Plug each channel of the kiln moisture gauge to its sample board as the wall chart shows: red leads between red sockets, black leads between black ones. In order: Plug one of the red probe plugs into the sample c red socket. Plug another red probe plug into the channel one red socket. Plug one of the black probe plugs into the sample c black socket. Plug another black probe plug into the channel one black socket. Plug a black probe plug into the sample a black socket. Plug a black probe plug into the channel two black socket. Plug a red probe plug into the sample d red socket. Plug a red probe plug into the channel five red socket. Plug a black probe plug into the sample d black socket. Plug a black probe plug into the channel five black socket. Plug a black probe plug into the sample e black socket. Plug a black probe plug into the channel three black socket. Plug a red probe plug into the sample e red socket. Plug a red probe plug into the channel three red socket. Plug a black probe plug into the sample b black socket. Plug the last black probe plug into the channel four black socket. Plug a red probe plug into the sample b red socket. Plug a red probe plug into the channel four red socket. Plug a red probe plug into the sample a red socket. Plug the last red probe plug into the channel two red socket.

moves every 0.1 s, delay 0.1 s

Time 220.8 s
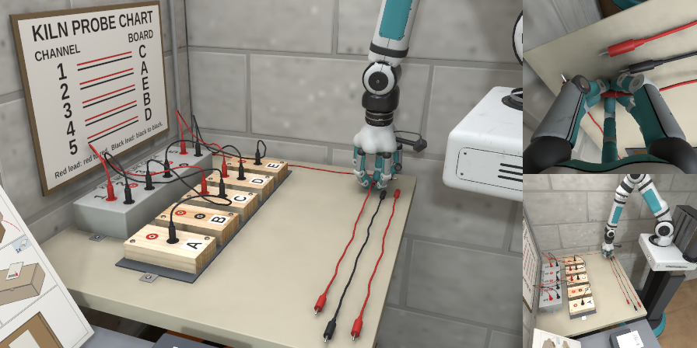C522 R562611518504599512400503507014t500486646i515494646m509515646r492511645l479492645e576452485

Rt500512493i480508487m489482487r511485488l521508489
R501507498499499500500
Rt500510494l519507491
hold
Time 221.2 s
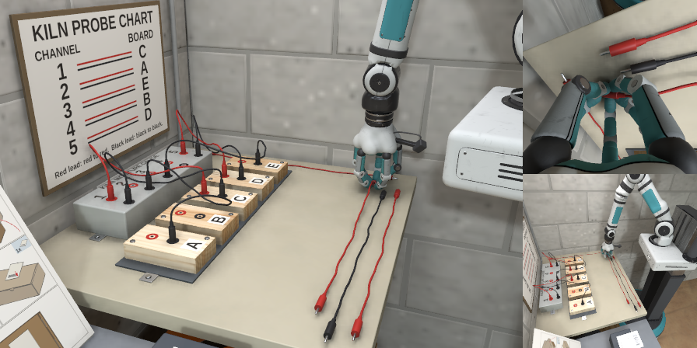C522 R562612519505599512400504506009t500489644i513494645m507513645r494510644l481493644e575453485

hold
R501503497497500501500
R501498497496500501500
R499490497494498502500
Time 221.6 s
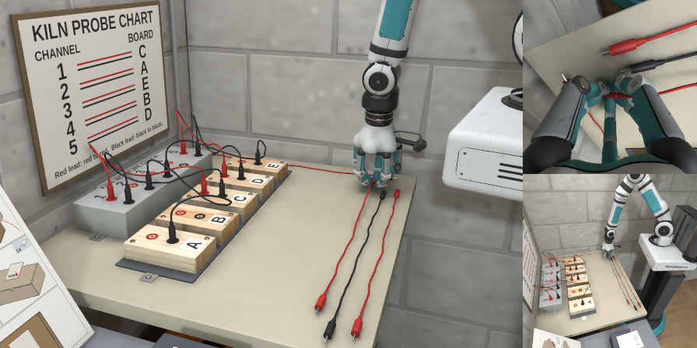C522 R562611519504599510400504507009t500489644i512494645m506513644r494510644l482493644e576452485

R496482497493495502500
R491478499494490502500i484508489m493485490r510487490l510504494
R484476502494483502500t500506496i489506493m496489494r507491493l505502497
R477482505496475501500i490506493m496490494
